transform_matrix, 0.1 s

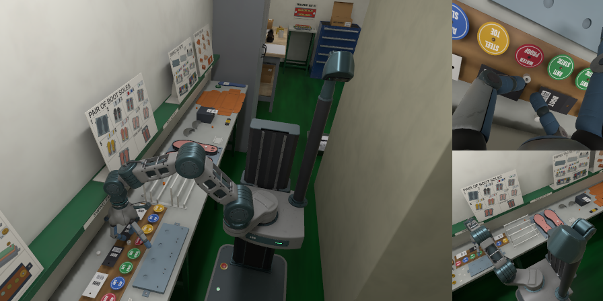R 313 -512 917, 4 3 -100, 94 -35 2, 18, tips 0 -19 157, 123 0 139, 0 18 157, -123 0 139. Base. Camera 967 -11 1855, -81 -15 -56, -21 98 5
matrix: 0.352 0.935 0.039 0.313 0.935 -0.353 0.035 -0.512 0.046 0.024 -0.999 0.917; gripper: 0.018; thumb: 0.000 -0.019 0.157; index: 0.123 0.000 0.139; middle: 0.000 0.018 0.157; ring: -0.123 0.000 0.139
base: 0.000 0.000 0.000

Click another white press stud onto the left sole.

matrix: 0.352 0.935 0.039 0.313 0.935 -0.353 0.034 -0.512 0.046 0.024 -0.999 0.915; gripper: 0.021; thumb: 0.000 -0.020 0.157; index: 0.124 0.000 0.138; middle: 0.000 0.020 0.157; ring: -0.124 0.000 0.138
